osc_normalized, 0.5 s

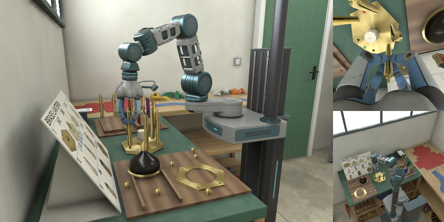R 572 109 139, 6 -3 -100, 86 51 4, 11, tips 0 -15 157, 16 0 157, 0 16 157, -15 0 156. Base. Camera 693 1013 394, -28 -93 -24, -96 30 -1

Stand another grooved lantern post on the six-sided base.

[-0.001, -0.001, -0.077, 0.000, 0.000, 0.000, 1.00, 0.000, 0.000, 0.000, 0.000, 0.000, 0.000, 0.000, 0.000, 0.000, 0.000, 0.000, 0.000, 0.000, 0.000, 0.000]
